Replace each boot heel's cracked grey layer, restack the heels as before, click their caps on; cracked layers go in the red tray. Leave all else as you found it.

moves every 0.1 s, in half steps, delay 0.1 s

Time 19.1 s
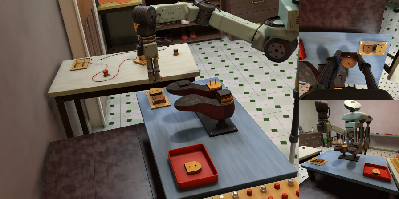C528 R486639558500600499483501598043e549600619

R488594546
R493594526
R495582517
R498560511
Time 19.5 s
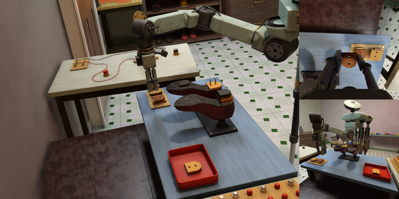C528 R483657569500600500482500598043e550609627

R499538507
R501518501
R500506500
hold
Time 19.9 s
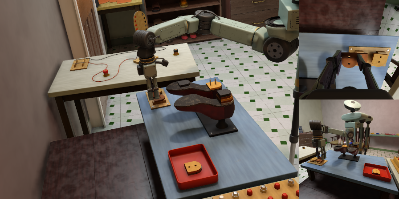C528 R483666570500600500482500598043e551614629

hold
hold
R507506522500502500500
R510514545
R513524556497504500500
